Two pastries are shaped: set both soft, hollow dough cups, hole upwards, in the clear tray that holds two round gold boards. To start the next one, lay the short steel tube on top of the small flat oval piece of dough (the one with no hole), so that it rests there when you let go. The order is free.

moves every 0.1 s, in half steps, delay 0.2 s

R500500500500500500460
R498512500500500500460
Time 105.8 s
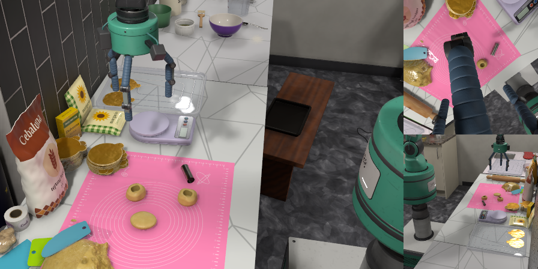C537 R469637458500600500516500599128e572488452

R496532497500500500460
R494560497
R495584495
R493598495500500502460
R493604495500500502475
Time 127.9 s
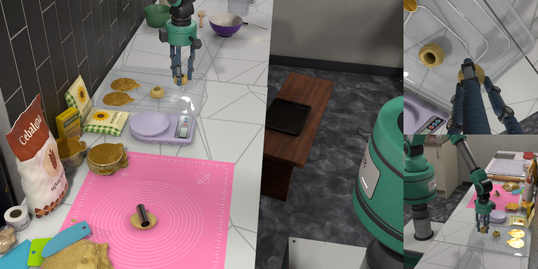C537 R489695586501600499519501598045e557534524

R498534500502500502521
R498516500
R500506498502500500500
hold
hold
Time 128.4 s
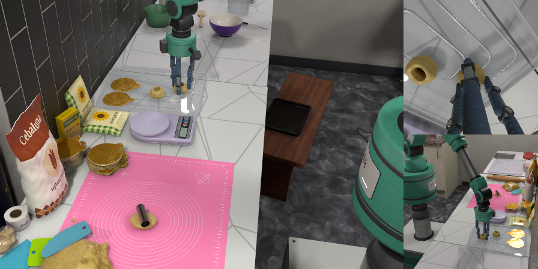C537 R488704587500600499519501598045e556539526

hold
hold
hold
hold
R500480500
R500456500500500500540
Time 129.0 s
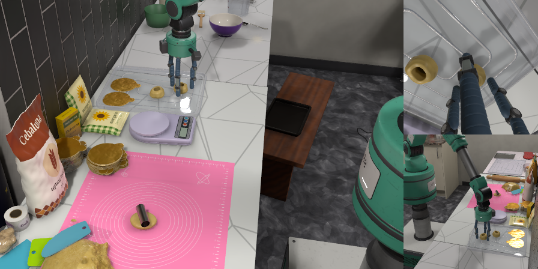C537 R488703586500600500519500598066e556539526

R500428500500500500540
R500412500500500500540
R500404500500500500540
R500406500498500500540
R500424500498500498532
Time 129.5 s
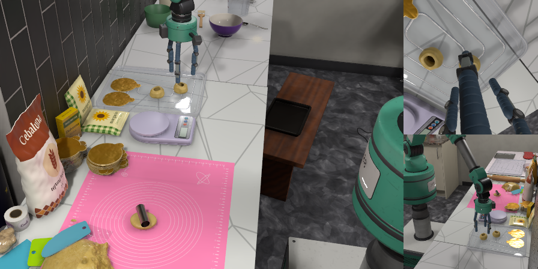C537 R488687586499600501519499598084e559530522

R502448500
R500474500
hold
hold
hold
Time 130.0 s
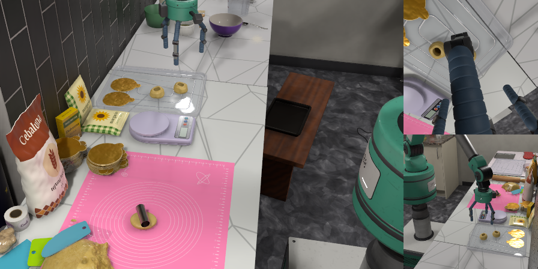C537 R489672586500600500519500598128e564520518

hold
hold
hold
hold
hold
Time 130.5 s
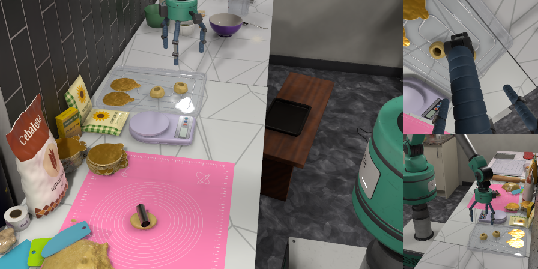C537 R488672586500600500519500598128e563520519

hold
hold
hold
hold
hold
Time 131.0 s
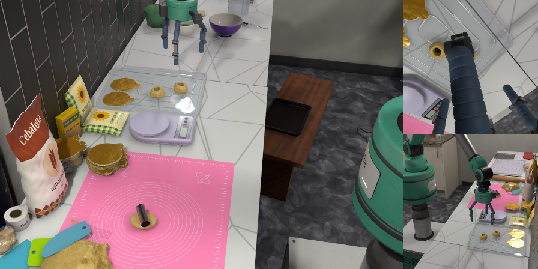C537 R488672586500600500519500598128e563520519

done
